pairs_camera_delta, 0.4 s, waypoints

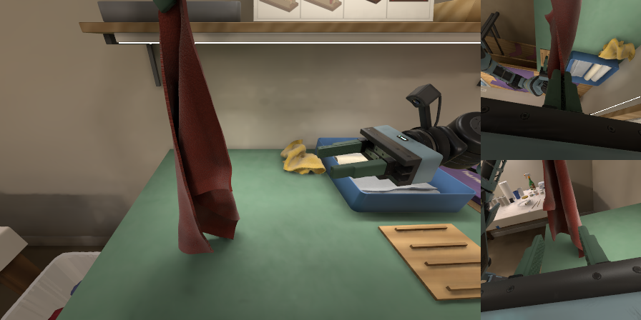R 155 1 306, -98 15 10, 0 -54 84, 51. L -85 -183 201, 53 71 46, 3 -56 83, 3. Base. Head 0 33. Camera 431, 0 -84 -54

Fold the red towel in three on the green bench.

R: position x=-8 y=+6 z=-6 | L: position x=+0 y=+0 z=+0 rotation rx=+0.0 ry=+0.2 rz=+0.1 grip=+2 | base forward=+1 left=+0 turn_left=+0.0
